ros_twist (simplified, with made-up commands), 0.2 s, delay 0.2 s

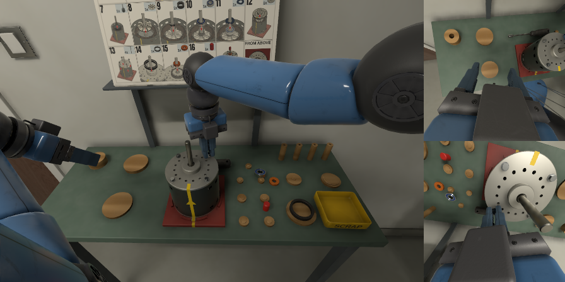R 512 149 944, 0 0 -100, -30 96 0, 9. L 453 444 1010, 53 -22 -82, -39 -92 0, 66. Base. Camera 105 140 1314, 77 -1 -64, -5 -100 -5

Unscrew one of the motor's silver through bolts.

right_twist: {linear: {x: 0.000, y: 0.003, z: 0.004}, angular: {x: 0.00, y: 0.00, z: 0.00}}
right_gripper: {position: 0.024}
left_twist: {linear: {x: 0.000, y: 0.000, z: 0.000}, angular: {x: 0.00, y: 0.00, z: 0.00}}
left_gripper: {position: 0.066}
cmd_vel: {linear: {x: 0.000, y: 0.000}, angular: {z: 0.00}}
